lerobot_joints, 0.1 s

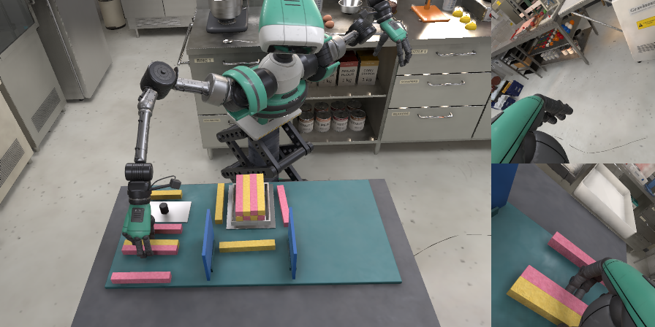R joints 51 128 -71 88 117 -33 7, 289 -753 35, -3 0 -100, 72 -70 -2, 37, tips 15 20 124, 24 72 126, 7 72 125, -10 43 56, -22 42 51. L joints 133 94 -63 133 -76 103 -139, 337 312 249, 0 0 -100, -100 0 0, 96, tips 15 12 123, 21 -106 124, 4 -106 125, -13 -107 122, -28 -104 102. Torso joints 160. Base. Camera 1005 -956 933, -58 47 -66, 66 75 -5
{"right_j1.pos": 51.4, "right_j2.pos": 127.8, "right_j3.pos": -70.5, "right_j4.pos": 88.0, "right_j5.pos": 116.6, "right_j6.pos": -32.6, "right_j7.pos": 7.2, "right_grip.pos": 38, "right_thumb_x.pos": 14.7, "right_thumb_y.pos": 20.2, "right_thumb_z.pos": 124.4, "right_index_x.pos": 24.1, "right_index_y.pos": 72.0, "right_index_z.pos": 125.5, "right_middle_x.pos": 6.5, "right_middle_y.pos": 72.2, "right_middle_z.pos": 125.4, "right_ring_x.pos": -10.0, "right_ring_y.pos": 43.1, "right_ring_z.pos": 55.8, "right_little_x.pos": -21.9, "right_little_y.pos": 42.0, "right_little_z.pos": 50.7, "left_j1.pos": 132.6, "left_j2.pos": 93.8, "left_j3.pos": -62.8, "left_j4.pos": 133.2, "left_j5.pos": -76.2, "left_j6.pos": 103.5, "left_j7.pos": -138.8, "left_grip.pos": 100, "left_thumb_x.pos": 15.1, "left_thumb_y.pos": 12.0, "left_thumb_z.pos": 123.1, "left_index_x.pos": 21.1, "left_index_y.pos": -105.7, "left_index_z.pos": 124.2, "left_middle_x.pos": 4.0, "left_middle_y.pos": -106.2, "left_middle_z.pos": 125.3, "left_ring_x.pos": -12.6, "left_ring_y.pos": -106.9, "left_ring_z.pos": 121.5, "left_little_x.pos": -28.2, "left_little_y.pos": -104.4, "left_little_z.pos": 102.2, "t1.pos": 159.5, "forward.pos": 0.0, "left.pos": 0.0, "turn_left.pos": 0.0}

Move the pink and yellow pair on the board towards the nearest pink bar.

{"right_j1.pos": 53.4, "right_j2.pos": 126.7, "right_j3.pos": -70.7, "right_j4.pos": 85.9, "right_j5.pos": 118.5, "right_j6.pos": -35.4, "right_j7.pos": 4.2, "right_grip.pos": 42, "right_thumb_x.pos": 14.7, "right_thumb_y.pos": 18.2, "right_thumb_z.pos": 124.4, "right_index_x.pos": 24.1, "right_index_y.pos": 73.3, "right_index_z.pos": 125.6, "right_middle_x.pos": 6.5, "right_middle_y.pos": 73.5, "right_middle_z.pos": 125.4, "right_ring_x.pos": -10.1, "right_ring_y.pos": 43.3, "right_ring_z.pos": 55.7, "right_little_x.pos": -21.5, "right_little_y.pos": 42.0, "right_little_z.pos": 50.7, "left_j1.pos": 132.6, "left_j2.pos": 93.8, "left_j3.pos": -62.7, "left_j4.pos": 133.2, "left_j5.pos": -76.2, "left_j6.pos": 103.5, "left_j7.pos": -138.8, "left_grip.pos": 100, "left_thumb_x.pos": 15.0, "left_thumb_y.pos": 12.0, "left_thumb_z.pos": 123.1, "left_index_x.pos": 21.1, "left_index_y.pos": -105.7, "left_index_z.pos": 124.2, "left_middle_x.pos": 3.9, "left_middle_y.pos": -106.2, "left_middle_z.pos": 125.3, "left_ring_x.pos": -12.6, "left_ring_y.pos": -106.9, "left_ring_z.pos": 121.5, "left_little_x.pos": -28.2, "left_little_y.pos": -104.4, "left_little_z.pos": 102.2, "t1.pos": 159.5, "forward.pos": 0.0, "left.pos": 0.0, "turn_left.pos": 0.0}
